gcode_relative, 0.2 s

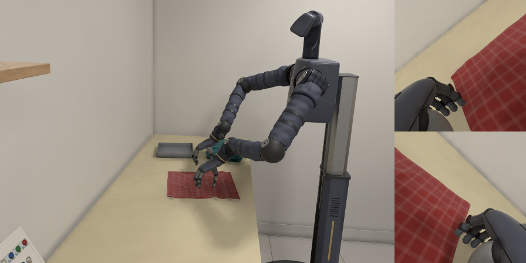R 533 -158 64, 1 0 -100, 99 14 1, 54, tips 13 11 124, 24 82 127, 4 77 126, -13 77 122, -28 80 110. L 486 148 63, 1 0 -100, -99 -14 -1, 50, tips 15 -14 124, 22 -79 127, 4 -79 126, -12 -78 122, -29 -81 110. Base. Camera 357 1784 726, 10 -96 -24, -99 -11 3

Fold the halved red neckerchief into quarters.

T1 G91 G1 X3.6 Y0.4 Z-3.3 A-0.1 B0.3 C0.0 S59.2
T1 M100 (thumb) 0.9 1.1 0.2
T1 M100 (middle) 0.3 2.6 -0.1
T1 M100 (ring) -0.5 3.6 -0.6
T1 M100 (little) 0.3 2.1 -0.4
T2 G91 G1 X2.5 Y0.8 Z-3.3 A-0.1 B0.5 C0.5 S56.9
T2 M100 (index) -0.1 -1.7 -0.4
T2 M100 (ring) -0.4 -2.2 -0.3
T2 M100 (little) 0.9 -1.4 -0.3
